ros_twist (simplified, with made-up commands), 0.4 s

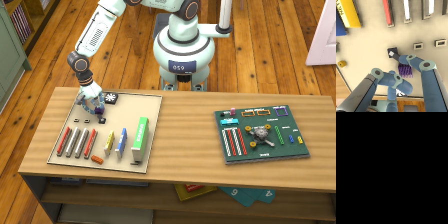R 478 -353 74, 13 17 -98, -70 -68 -21, 36, tips 0 28 102, 22 12 147, -22 12 146. Base. Camera 1474 85 1176, -67 -9 -74, -8 100 -4

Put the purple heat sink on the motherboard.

twist: {linear: {x: -0.035, y: -0.016, z: 0.000}, angular: {x: -0.09, y: 0.07, z: 0.38}}
gripper: {position: 0.054}
thumb: {thumb_x: 0.000, thumb_y: -0.152, thumb_z: 0.111}
index: {index_x: 0.025, index_y: 0.015, index_z: 0.000}
middle: {middle_x: -0.027, middle_y: 0.015, middle_z: 0.001}
cmd_vel: {linear: {x: 0.000, y: 0.000}, angular: {z: 0.000}}
